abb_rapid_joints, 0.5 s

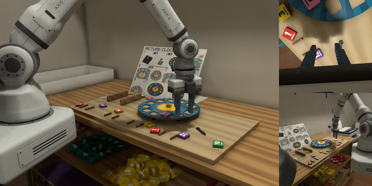R joints 51 38 106 1 35 -97, 394 -405 893, 1 0 -100, 71 -71 1, 42. Torso joints 533. Base. Camera -443 -612 1201, 88 40 -27, 41 -91 -3
MoveAbsJ [50.7,38.1,106.1,0.9,35.4,-96.5], vmax, fine, tool0;
g_MoveTo 42.0;
Set_torso [532.7];
Set_base [0.0,0.0,0.0];

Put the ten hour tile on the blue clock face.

MoveAbsJ [63.3,44.2,94.2,0.0,41.1,-74.8], vmax, fine, tool0;
